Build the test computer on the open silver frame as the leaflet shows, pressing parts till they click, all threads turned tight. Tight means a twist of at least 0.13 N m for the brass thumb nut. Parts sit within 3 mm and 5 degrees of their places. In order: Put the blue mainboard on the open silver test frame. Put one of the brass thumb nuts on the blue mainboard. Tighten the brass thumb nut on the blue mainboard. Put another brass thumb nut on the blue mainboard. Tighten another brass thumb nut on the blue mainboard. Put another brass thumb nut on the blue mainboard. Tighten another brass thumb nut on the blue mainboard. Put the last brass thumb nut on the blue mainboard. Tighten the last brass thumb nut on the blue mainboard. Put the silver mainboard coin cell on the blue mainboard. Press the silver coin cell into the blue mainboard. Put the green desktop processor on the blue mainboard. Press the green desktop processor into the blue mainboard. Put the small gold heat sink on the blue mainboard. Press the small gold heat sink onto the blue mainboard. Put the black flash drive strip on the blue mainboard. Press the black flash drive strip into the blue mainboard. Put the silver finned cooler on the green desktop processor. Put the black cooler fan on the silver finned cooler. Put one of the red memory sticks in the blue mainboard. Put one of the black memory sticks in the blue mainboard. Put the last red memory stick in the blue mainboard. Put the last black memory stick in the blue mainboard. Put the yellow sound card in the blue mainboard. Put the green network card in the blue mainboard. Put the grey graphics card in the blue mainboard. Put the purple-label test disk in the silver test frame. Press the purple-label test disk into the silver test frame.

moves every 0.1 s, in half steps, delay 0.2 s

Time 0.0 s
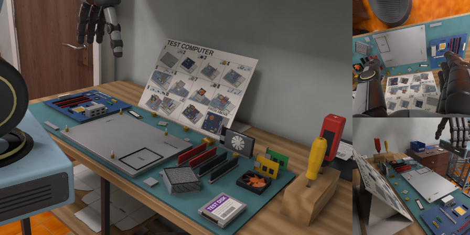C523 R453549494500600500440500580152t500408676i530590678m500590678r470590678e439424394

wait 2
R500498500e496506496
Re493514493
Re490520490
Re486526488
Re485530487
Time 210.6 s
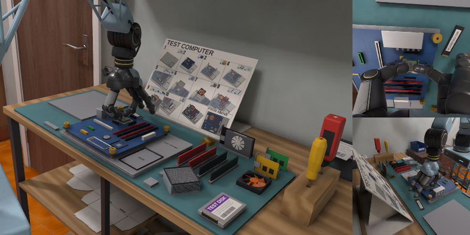C523 R465615515500600500565500576014t500480658i530617664m500517660r470614665e435469433

Rt500498500
Rt500499500i500505496
Ri500502498r500501499
hold
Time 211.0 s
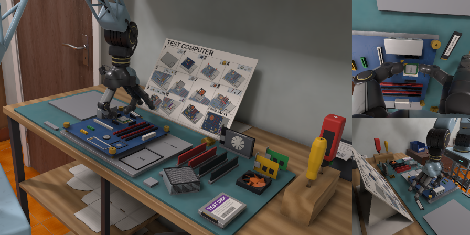C523 R462614516500600500565500576034t500470658i530623659m500527660r470624658e434469434

hold
Ri500502498
Ri500503497
hold
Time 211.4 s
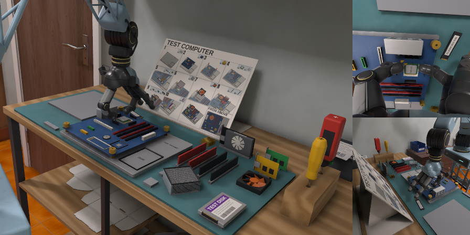C523 R462614516500600500565500576034t500470658i530622659m500527660r470625657e434469434

hold
R501504501
R501506501
R501508501
R501506499
R501504499
hold
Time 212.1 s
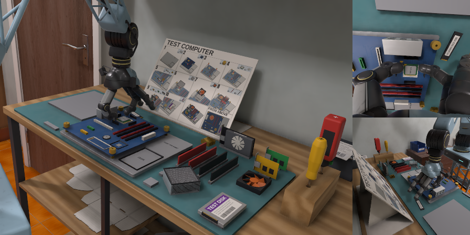C523 R463615517500600500565500576034t500470658i530622659m500527660r470625657e435470434

hold
Rt500503501i500502498m500496500
Rt500505501m500495500
Rt500505500m500495500
Rt500501500i500503497m500498500
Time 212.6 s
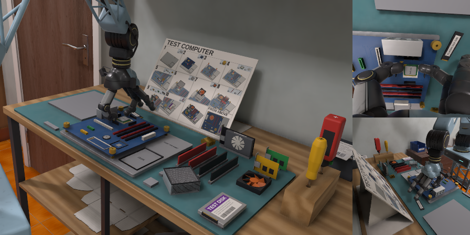C523 R463616517500600499565500576031t500471658i530622660m500526660r470625657e435470435

Ri500503498m500497498r500499502
Rt500502498i500499501m500494497r500494505
Ri500495504r500493506
Rt500503498i500492506r500490508
Ri500492506r500495504
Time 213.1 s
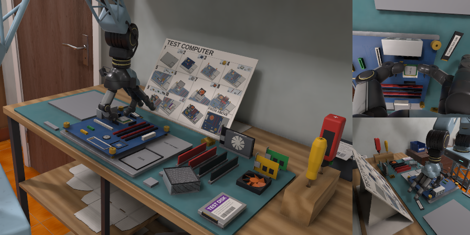C523 R463616517500600499565500576029t500472658i530622659m500524660r470624658e435470435

Ri500492506r500498502
Ri500492505
hold
R500500497
